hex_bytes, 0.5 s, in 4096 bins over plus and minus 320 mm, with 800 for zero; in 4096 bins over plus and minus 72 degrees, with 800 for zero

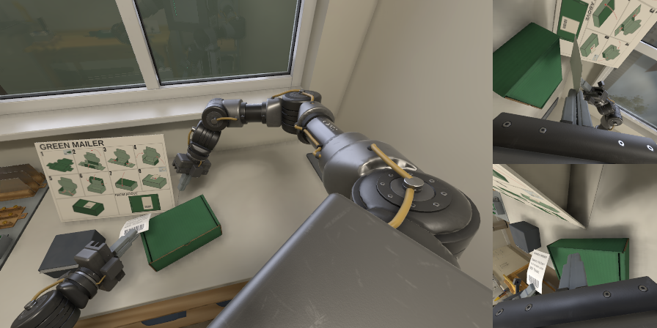R -223 554 438, -48 82 -31, 69 57 45, 0. L -312 533 253, 29 27 92, -14 -94 32, 0. Base. Camera 1469, 0 71 70, 100 0 0

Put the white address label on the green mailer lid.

800800800800800800FFF5F97D79B17D28AE7CFFAF800800800
